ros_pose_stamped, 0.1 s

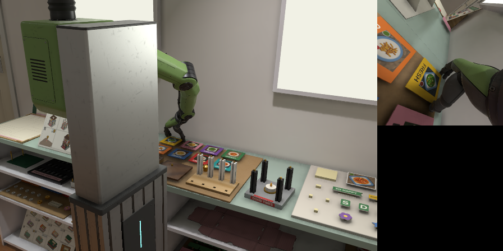R 197 -723 25, 0 -39 -92, 100 -9 3, 80, tips 15 0 125, 24 97 125, 6 93 126, -10 41 59. Base. Camera -686 597 685, 49 -80 -35, -85 -53 1
pose: {position: {x: 0.1970, y: -0.7229, z: 0.0248}, orientation: {x: 0.725, y: 0.659, z: -0.136, w: 0.146}}
gripper: {position: 0.0802}
thumb: {thumb_x: 0.0147, thumb_y: -0.0005, thumb_z: 0.1246}
index: {index_x: 0.0236, index_y: 0.0966, index_z: 0.1254}
middle: {middle_x: 0.0063, middle_y: 0.0928, middle_z: 0.1255}
ring: {ring_x: -0.0101, ring_y: 0.0413, ring_z: 0.0593}
base: {forward: 0.0000, left: 0.0000, turn_left: 0.000}

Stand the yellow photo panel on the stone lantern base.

pose: {position: {x: 0.1970, y: -0.7230, z: 0.0274}, orientation: {x: 0.726, y: 0.660, z: -0.131, w: 0.142}}
gripper: {position: 0.0650}
thumb: {thumb_x: 0.0150, thumb_y: 0.0062, thumb_z: 0.1250}
index: {index_x: 0.0230, index_y: 0.0901, index_z: 0.1264}
middle: {middle_x: 0.0064, middle_y: 0.0924, middle_z: 0.1256}
ring: {ring_x: -0.0100, ring_y: 0.0413, ring_z: 0.0592}
base: {forward: 0.0001, left: 0.0000, turn_left: 0.000}
